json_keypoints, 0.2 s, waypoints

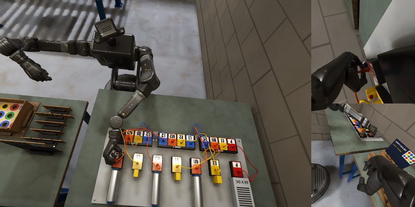R 420 -319 984, -19 18 -97, 70 71 0, 12, tips 17 28 106, 17 66 108, 6 43 74, -10 40 66, -21 39 59. L 859 154 878, 67 57 -47, -64 77 1, 1, tips 16 -35 106, 19 -57 109, 6 -45 62, -10 -42 56, -22 -42 51. Base. Camera 942 297 1742, -48 4 -88, -7 99 8
{"right": {"points": [442.0, -341.5, 1100.3, 408.4, -330.7, 984.5, 430.8, -308.2, 984.5], "thumb": [17.3, 28.2, 106.4], "index": [17.4, 66.5, 108.3], "middle": [6.1, 43.2, 74.1], "ring": [-10.0, 40.3, 65.7], "little": [-21.2, 38.8, 59.5]}, "left": {"points": [778.0, 85.7, 934.9, 852.1, 161.8, 878.2, 865.5, 145.9, 878.1], "thumb": [16.0, -35.3, 106.1], "index": [18.6, -56.9, 108.8], "middle": [6.2, -45.3, 62.3], "ring": [-10.5, -42.2, 56.1], "little": [-22.1, -42.2, 50.7]}, "base": [0.0, 0.0, 0.000]}

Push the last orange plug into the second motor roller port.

{"right": {"points": [442.0, -341.3, 1100.6, 408.5, -330.7, 984.8, 430.8, -308.2, 984.7], "thumb": [17.4, 27.2, 106.8], "index": [17.6, 66.7, 107.9], "middle": [5.9, 43.2, 74.2], "ring": [-10.1, 40.5, 65.8], "little": [-21.6, 38.9, 58.8]}, "left": {"points": [776.3, 87.0, 928.4, 850.5, 162.8, 871.5, 863.4, 147.5, 871.3], "thumb": [20.4, -57.6, 90.9], "index": [23.5, -33.6, 90.7], "middle": [6.2, -44.5, 62.8], "ring": [-10.7, -42.4, 55.9], "little": [-21.7, -42.2, 50.6]}}
